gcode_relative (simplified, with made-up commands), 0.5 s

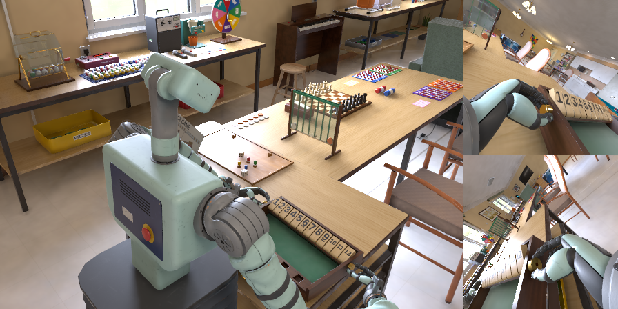R 478 -313 44, 10 99 -1, 93 -10 -34, 7, tips 5 25 105, 21 52 106, 6 38 59. L 521 108 45, -10 -97 -22, -99 10 -1, 15, tips 14 -24 104, 20 -52 105, 5 -52 105. Base. Camera -421 -702 973, 59 63 -50, 73 -68 1

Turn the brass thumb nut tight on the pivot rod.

T1 G91 G1 X0.0 Y0.0 Z0.0 A0.0 B0.0 C0.0 S0.0
T1 M100 (thumb) -2.9 -16.7 4.0
T1 M100 (index) -5.3 17.9 6.4
T2 G91 G1 X0.0 Y0.0 Z0.0 A0.0 B0.0 C0.0 S0.3
